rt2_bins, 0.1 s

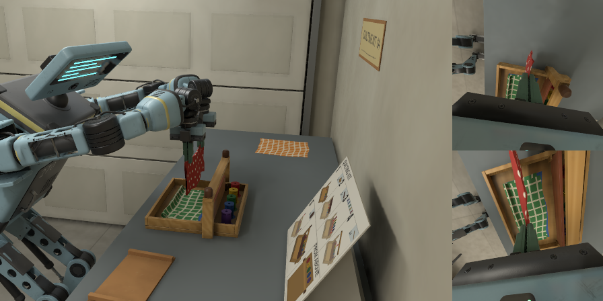R 595 -7 172, 2 1 -100, 100 -4 2, 2. L 607 168 173, 2 1 -100, 100 -4 2, 2. Base. Camera 858 -1333 662, -10 94 -32, 99 11 3

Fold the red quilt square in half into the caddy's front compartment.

0 123 117 129 127 127 130 251 123 116 129 127 126 129 252 128 128 128
